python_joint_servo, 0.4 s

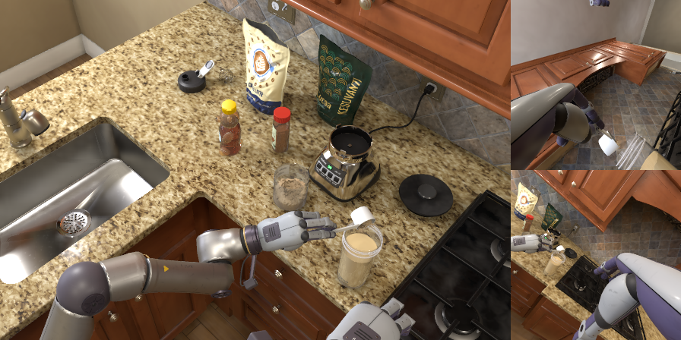R joints -54 -6 75 -57 98 44, 335 -282 453, 17 -9 -98, 95 -25 19, 106, tips 16 -12 136, 28 115 137, 5 116 138, -18 116 134. L joints -27 42 96 -40 -54 -5, 642 -143 247, 68 -66 -33, 2 46 -89, 0, tips 9 -49 135, 22 -51 136, 6 -58 139, -11 -28 71. Camera 12 -277 1176, 58 29 -76, 45 -89 1
right.servo_j([-0.947, -0.107, 1.314, -1.002, 1.715, 0.770])
right.gripper.move(0.106)
right.move_thumb(0.016, -0.012, 0.136)
right.move_index(0.028, 0.115, 0.137)
right.move_middle(0.005, 0.116, 0.138)
right.move_ring(-0.018, 0.116, 0.134)
left.servo_j([-0.465, 0.736, 1.674, -0.692, -0.949, -0.091])
left.gripper.move(0.000)
left.move_thumb(0.009, -0.049, 0.135)
left.move_index(0.022, -0.051, 0.136)
left.move_middle(0.006, -0.058, 0.139)
left.move_ring(-0.011, -0.028, 0.071)

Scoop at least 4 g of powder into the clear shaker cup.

left.servo_j([-0.423, 0.727, 1.617, -0.975, -0.871, -0.116])
left.move_thumb(0.020, -0.075, 0.123)
left.move_index(0.022, -0.040, 0.130)
left.move_middle(0.005, -0.042, 0.129)
